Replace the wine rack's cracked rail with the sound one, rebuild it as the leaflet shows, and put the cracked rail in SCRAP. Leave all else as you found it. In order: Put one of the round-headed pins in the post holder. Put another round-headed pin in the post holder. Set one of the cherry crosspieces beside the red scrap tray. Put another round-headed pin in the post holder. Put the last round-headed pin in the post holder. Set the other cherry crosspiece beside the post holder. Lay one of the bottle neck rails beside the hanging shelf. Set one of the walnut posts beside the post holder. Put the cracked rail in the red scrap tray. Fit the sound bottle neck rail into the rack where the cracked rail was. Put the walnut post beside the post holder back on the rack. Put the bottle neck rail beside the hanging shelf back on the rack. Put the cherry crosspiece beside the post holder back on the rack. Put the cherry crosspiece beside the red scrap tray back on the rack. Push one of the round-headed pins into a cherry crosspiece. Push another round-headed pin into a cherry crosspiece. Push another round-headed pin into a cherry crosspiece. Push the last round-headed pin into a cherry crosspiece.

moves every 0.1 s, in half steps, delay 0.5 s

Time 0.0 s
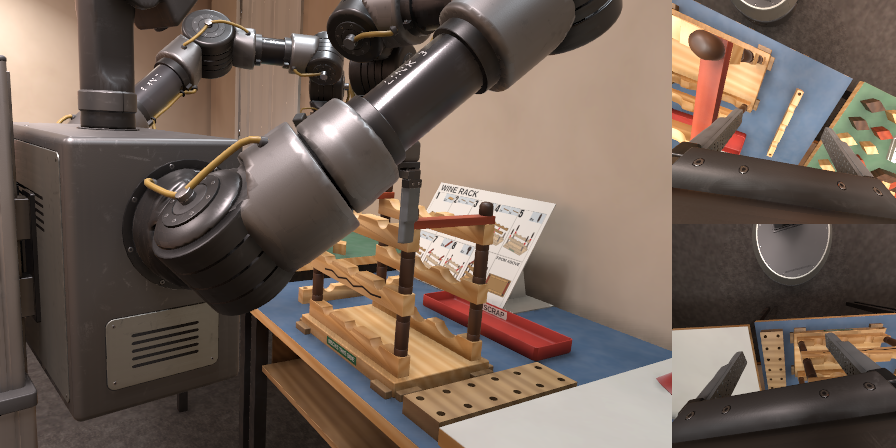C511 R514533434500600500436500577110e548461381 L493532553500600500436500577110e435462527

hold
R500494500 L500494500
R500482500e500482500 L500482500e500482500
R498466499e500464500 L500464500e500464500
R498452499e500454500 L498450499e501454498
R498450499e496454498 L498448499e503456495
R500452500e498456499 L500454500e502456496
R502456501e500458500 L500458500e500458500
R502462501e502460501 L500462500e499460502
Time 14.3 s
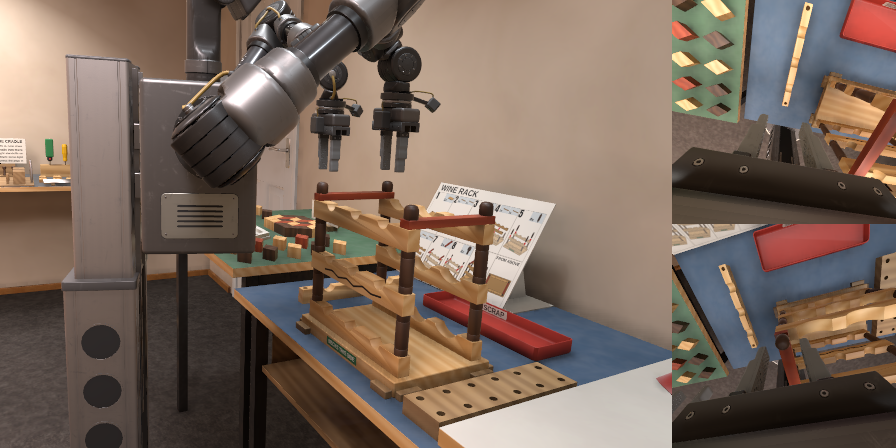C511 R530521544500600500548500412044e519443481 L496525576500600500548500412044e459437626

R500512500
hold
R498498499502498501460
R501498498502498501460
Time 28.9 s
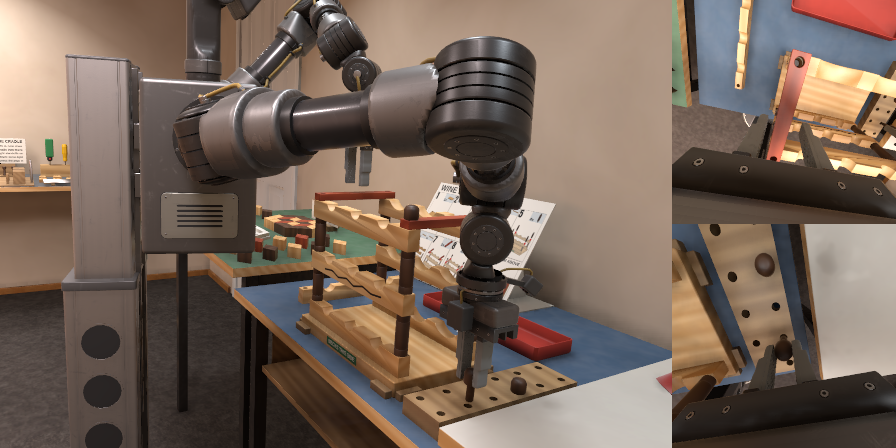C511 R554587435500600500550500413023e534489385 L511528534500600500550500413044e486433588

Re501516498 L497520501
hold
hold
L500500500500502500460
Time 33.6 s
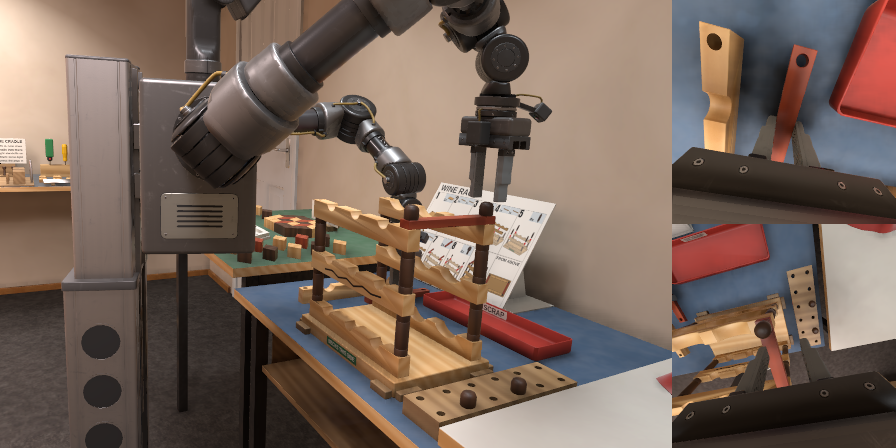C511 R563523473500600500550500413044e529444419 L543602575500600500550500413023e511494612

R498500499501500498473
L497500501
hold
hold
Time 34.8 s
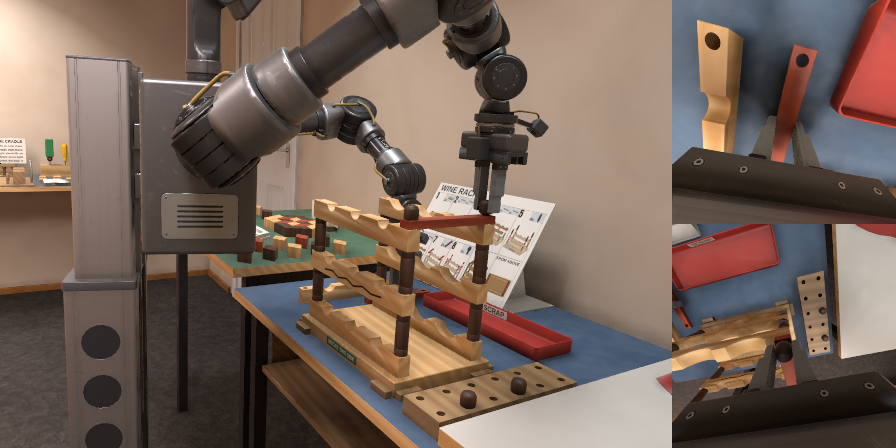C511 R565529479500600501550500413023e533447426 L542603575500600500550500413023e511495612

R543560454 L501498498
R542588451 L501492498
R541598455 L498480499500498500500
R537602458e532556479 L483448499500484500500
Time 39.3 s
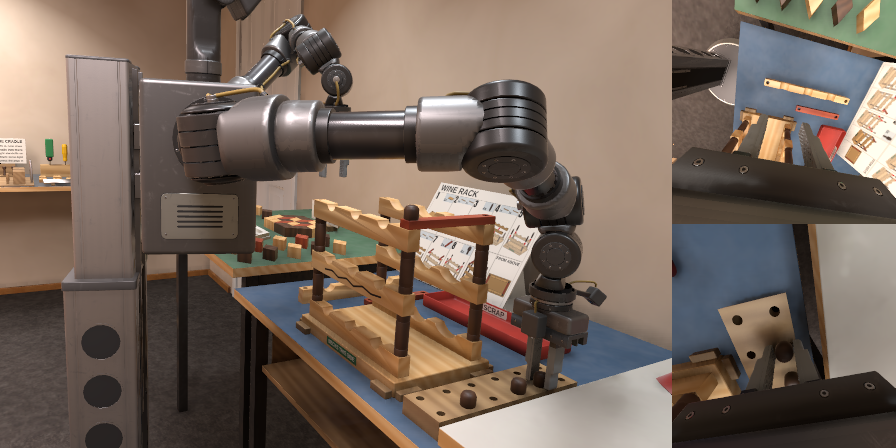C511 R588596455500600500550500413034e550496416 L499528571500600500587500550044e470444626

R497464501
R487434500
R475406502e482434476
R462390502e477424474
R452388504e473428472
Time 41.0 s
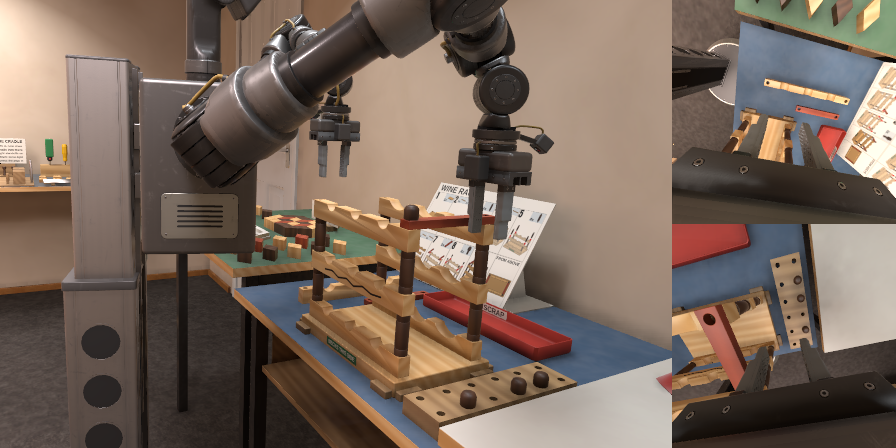C511 R558534457501600500550499413044e530453404 L499528571500600500587500550044e471444626

R471538502
R490546502501500503460
R499532502501500503460
R500512500499500502462
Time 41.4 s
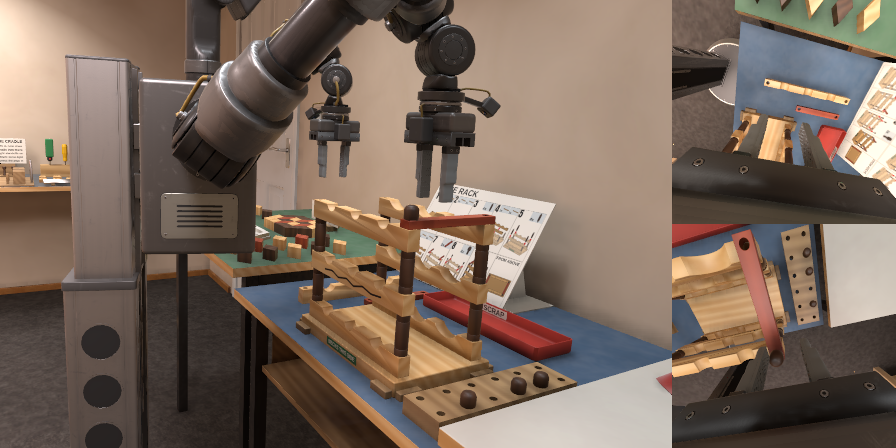C511 R536523459502600500550499413044e518442400 L498528571500600500587500550044e471444626

R498500499500500500500
hold
R500500500
hold
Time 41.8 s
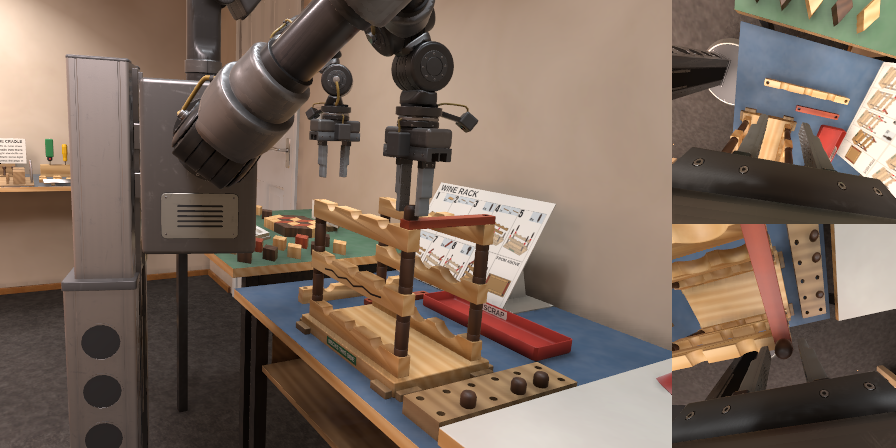C511 R530530459500600500550500413031e519444399 L499528571500600500587500550044e471444626

hold
hold
hold
hold
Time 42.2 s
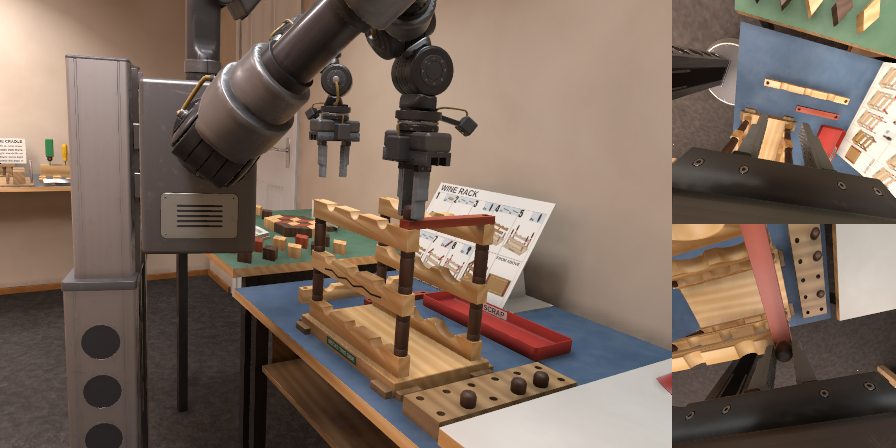C511 R530531459500600500550500413023e520445399 L498528571500600500587500550044e471444626

hold
hold
R501500498
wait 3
R500490500
R500476500
R500460500
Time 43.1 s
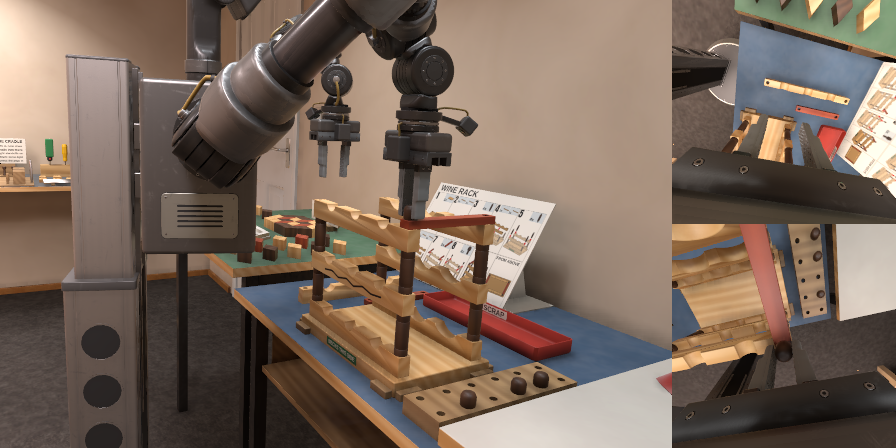C511 R530531459500600500550500413023e520445399 L499528571500600500587500550044e471444626

R501450498e470474497
R504454486
R511470472
R520512452
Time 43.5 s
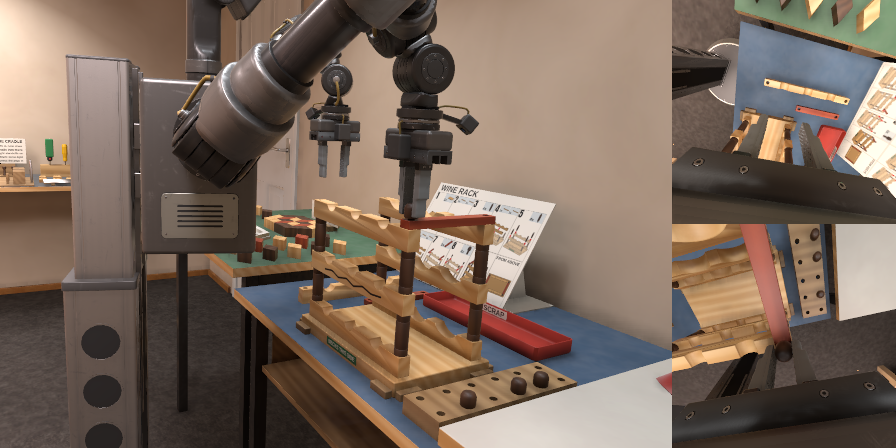C511 R531529459500600500550500413023e520445399 L499528571500600500587500550044e471444626

R524556438
R525588437
R523598442e523564460
R520602448e521564464
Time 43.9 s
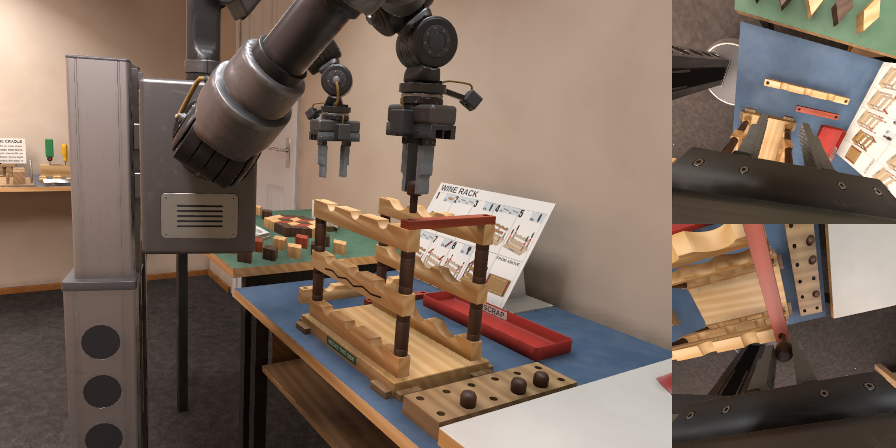C511 R531520458500600500550500413023e515441397 L498528571500600500587500550044e471444626

R518606451e522570466
R518608457e524572472
R515610463e524572478
R513614467
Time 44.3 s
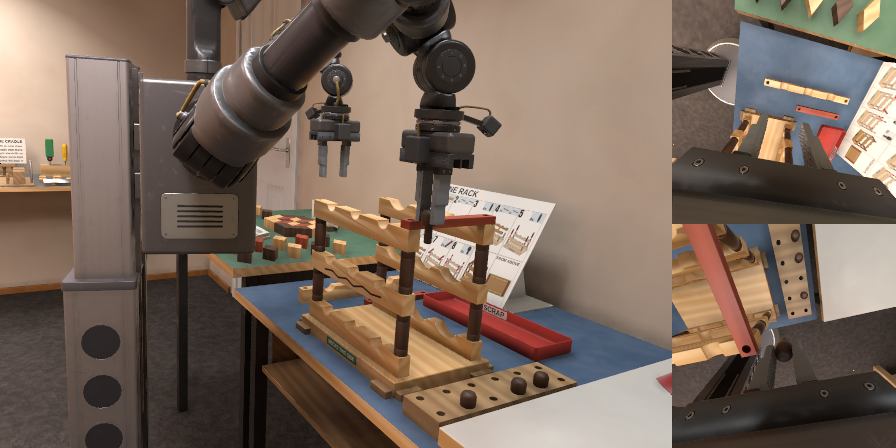C511 R536533445499600500550501413023e516450388 L499528571500600500587500550044e471444626

R511614472e525590481
R509610480e523590484
R508600484e517586488
R504566491e510558493
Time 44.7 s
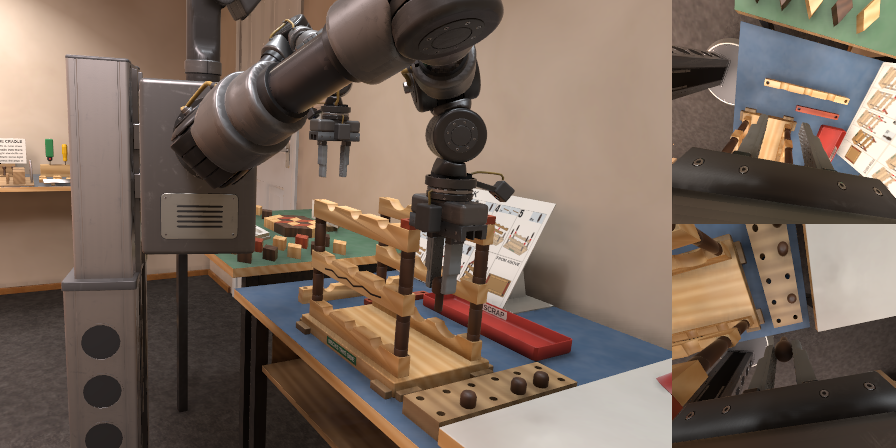C511 R540556435499600500550500413023e521464381 L499528571500600500587500550044e470444626

R501532498
R499510502
R499504502
hold
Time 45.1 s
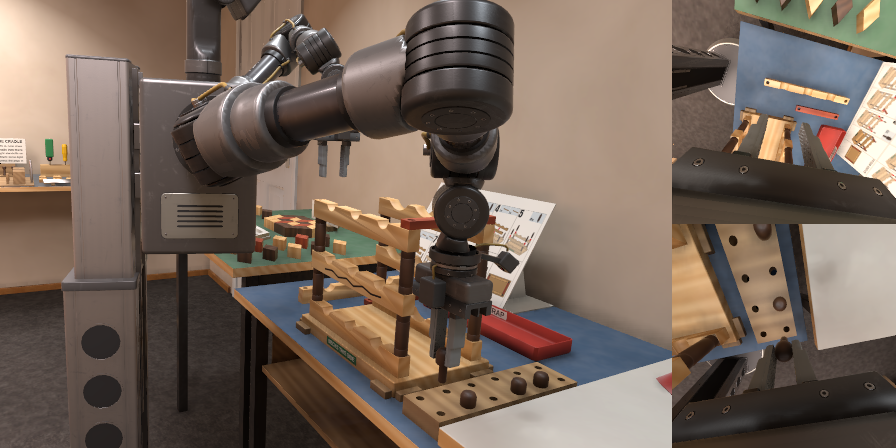C511 R542580430499600500550500413023e526482377 L499528571500600500587500550044e471444626

hold
hold
hold
hold
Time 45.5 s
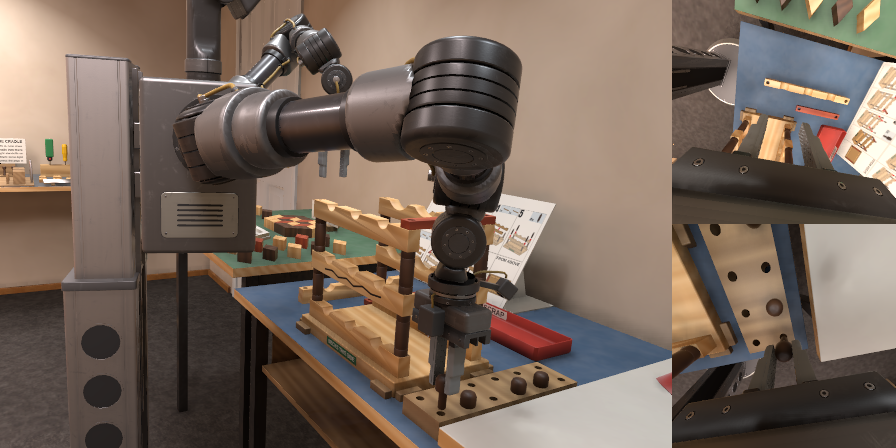C511 R542587429500600500550500413023e528490377 L499528571500600500587500550044e471444626

hold
R500508500
R501518503
R501520503
R500518500e502520501
R500512500
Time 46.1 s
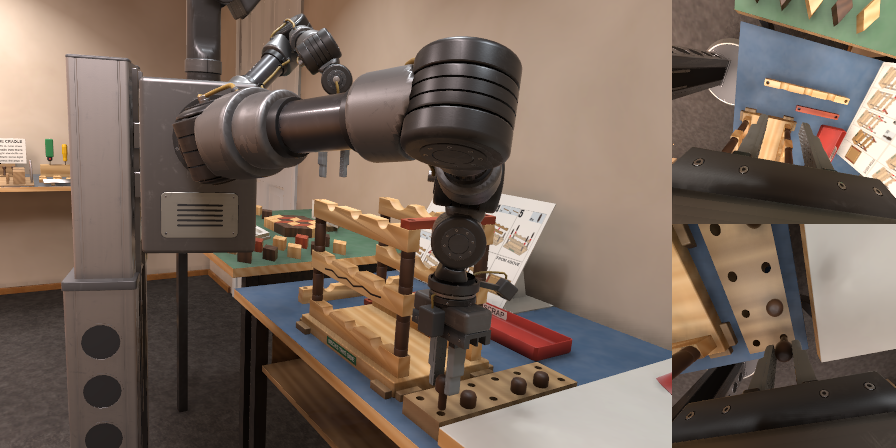C511 R542587429500600500550500413023e528490377 L499528571500600500587500550044e471444626

hold
hold
hold
R500508500
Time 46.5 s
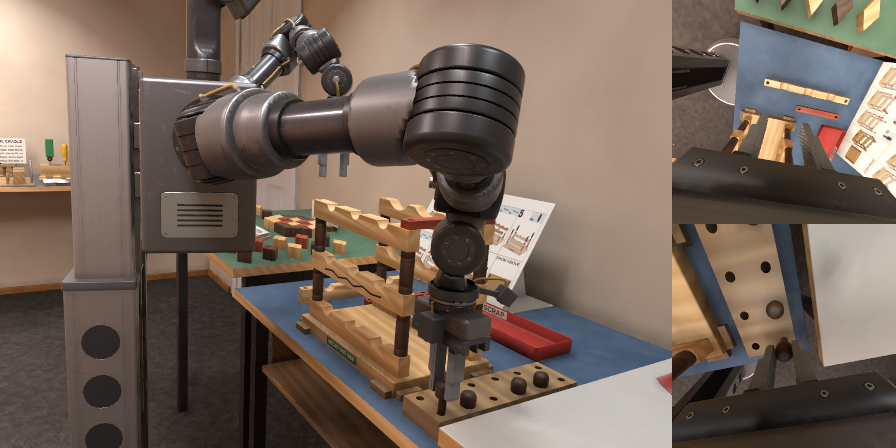C511 R542590429500600500550500413023e529492377 L499528571500600500587500550044e471444626

R500516500
R500520500
R500520500
R500514500
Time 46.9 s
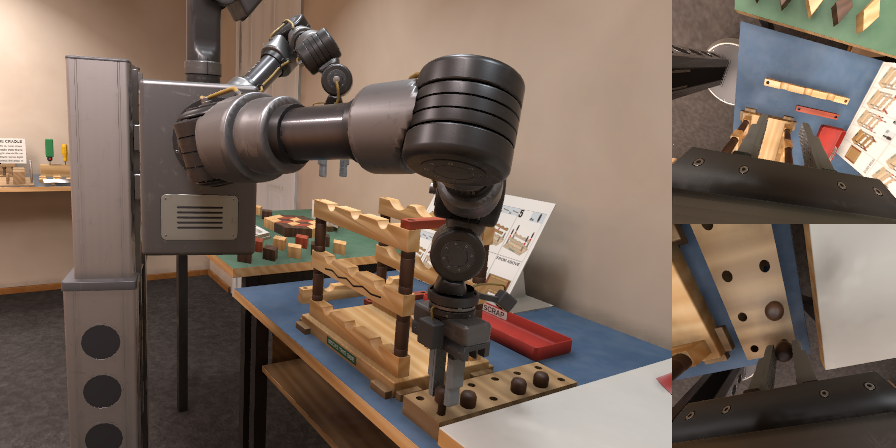C511 R542591429500600500550500413023e529494377 L499528571500600500587500550044e470444626

R500506500500500500521
hold
hold
R500500500
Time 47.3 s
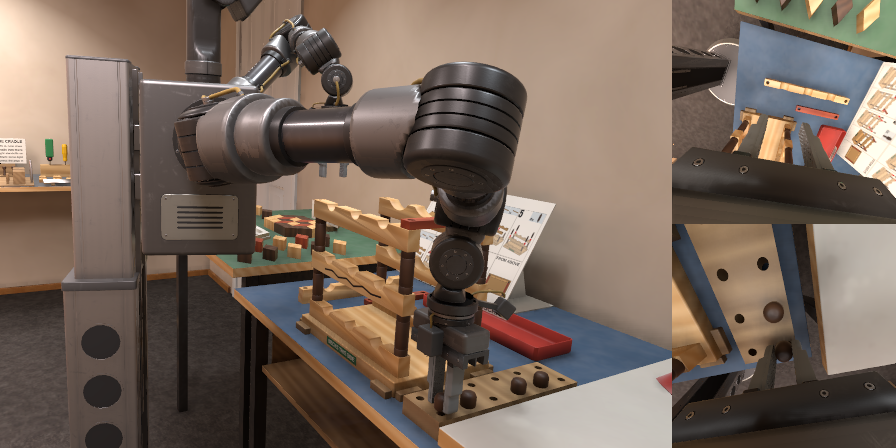C511 R542595429500600500550500413023e529496377 L499528571500600500587500550044e470444626

R500496500
R500484500
R499464502
R500432509
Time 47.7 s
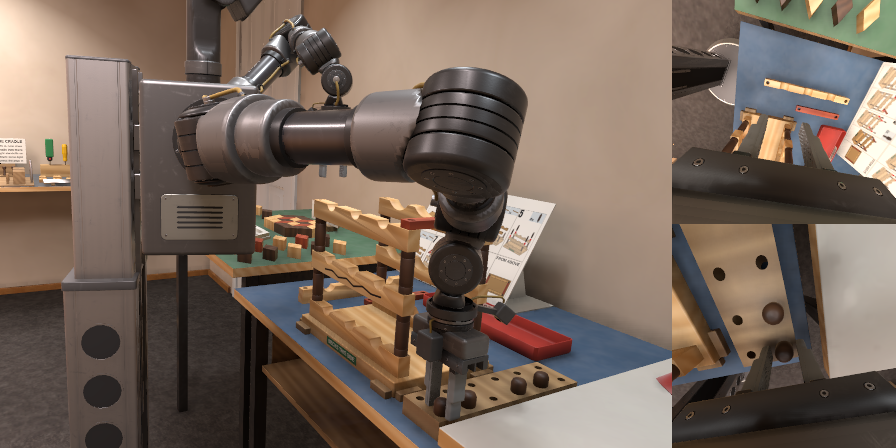C511 R542596429500600500550500413041e530497378 L499528571500600500587500550044e470444626

R501406516
R502390523e494430513
R504384530e495422520
R505380533e490406526
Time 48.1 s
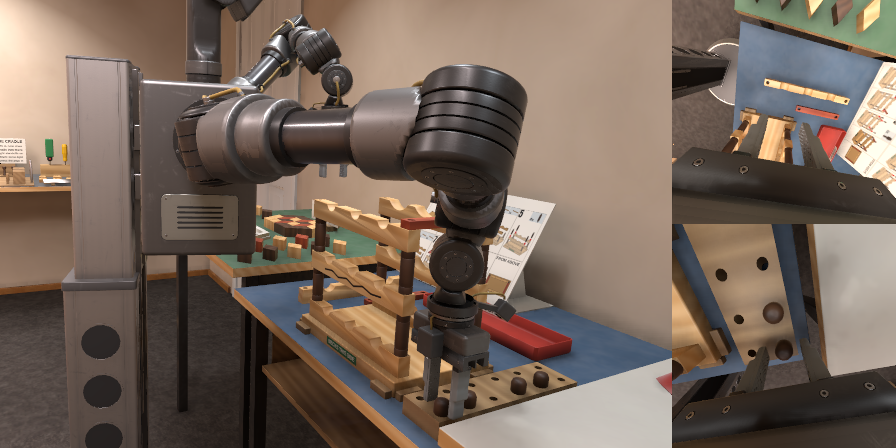C511 R543594429500600500550500413044e529496377 L499528571500600500587500550044e470444626

R504380535e486406531
R504382539e482400538
R505386546e481402546
R508390559e486412558 L500500500
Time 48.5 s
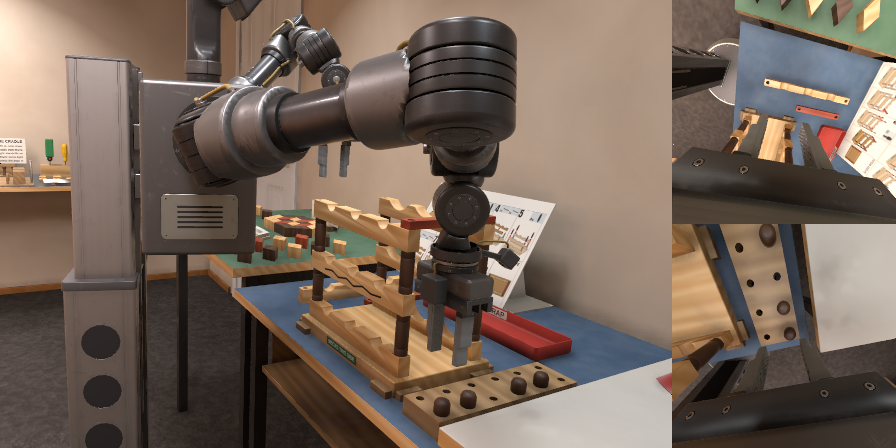C511 R543573433500600500550500413044e527486377 L499528571500600500587500550044e470444626

R509404570e496430565
R513426590e510442582
R514452599
R511476589
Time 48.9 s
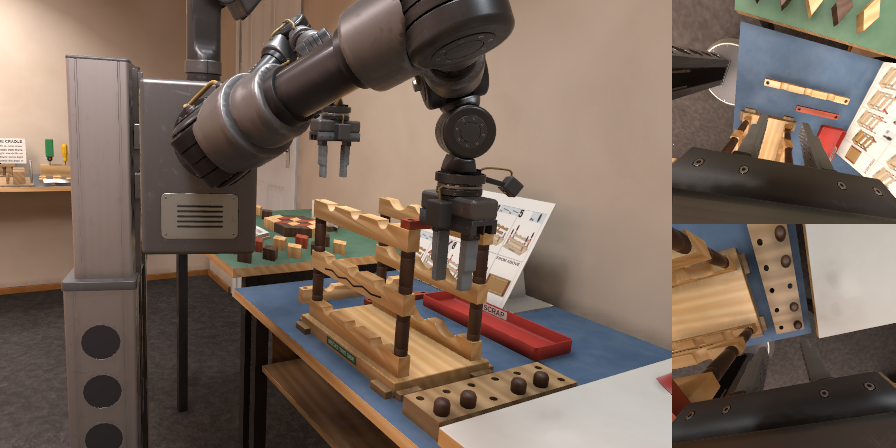C511 R544548441500600500550500413044e524466383 L499528571500600500587500550044e471444626

R508492563
R505498536
R501500516
R500500504
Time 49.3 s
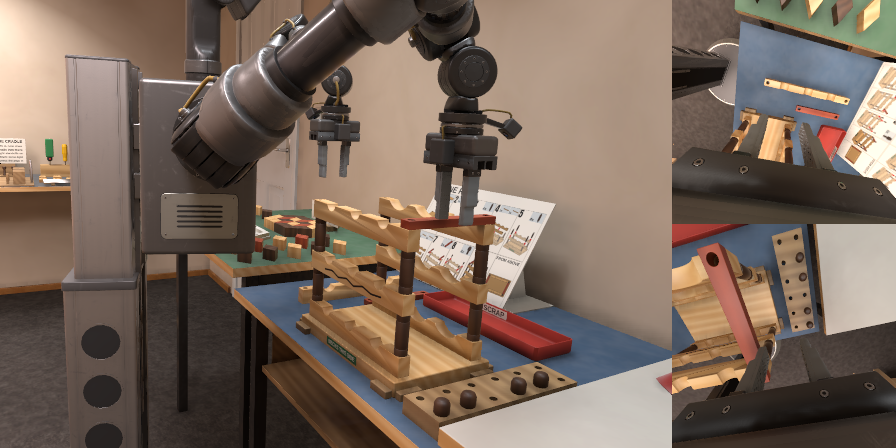C511 R546530457500600500550500413044e523450397 L499528571500600500587500550044e471444626

hold
hold
R500512500
R500524500
